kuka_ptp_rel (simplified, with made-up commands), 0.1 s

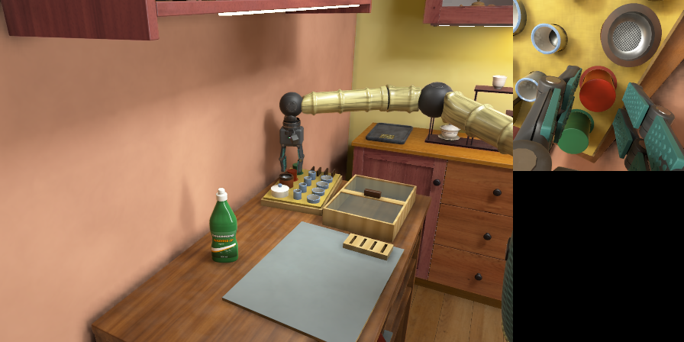R joints 102 40 75 71 102 87 -81, 918 -321 838, -2 0 -100, 94 34 -2, 46. Torso joints 464. Camera 224 939 1408, 52 -77 -38, -83 -55 -2

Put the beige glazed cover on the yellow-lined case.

PTP_REL {A1 0.87, A2 0.02, A3 0.17, A4 0.03, A5 0.41, A6 0.91, A7 0.29}
GRIP(40.0)
